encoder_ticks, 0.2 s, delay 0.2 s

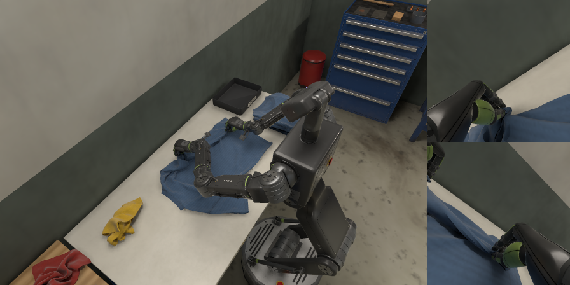R joints 58 51 -96 101 -21 -53 107, 572 -231 33, 53 0 -85, 85 -1 53, 0, tips 15 38 126, 22 51 126, 4 51 126, -13 47 122, -27 49 110. L joints 63 14 -83 65 6 -57 83, 688 76 49, 37 5 -93, -92 -13 -38, 0, tips 15 -40 125, 22 -53 126, 4 -51 126, -13 -47 122, -27 -48 109. Torso joints 437. Base. Camera -187 815 1294, 44 -53 -73, -80 -60 -6
2704,2629,956,3193,1812,1447,3267,0,15,38,126,22,51,126,4,51,126,-13,47,122,-27,49,110,2766,2213,1105,2782,2116,1397,2997,0,15,-40,125,22,-53,126,4,-51,126,-13,-47,122,-27,-48,109,437,0,0,2048

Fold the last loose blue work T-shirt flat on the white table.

2704,2628,956,3193,1812,1447,3267,0,17,59,118,20,38,121,4,46,123,-13,48,122,-27,49,110,2762,2217,1105,2797,2112,1387,3001,0,17,-60,117,20,-40,121,5,-46,123,-13,-47,122,-27,-48,109,437,0,0,2048
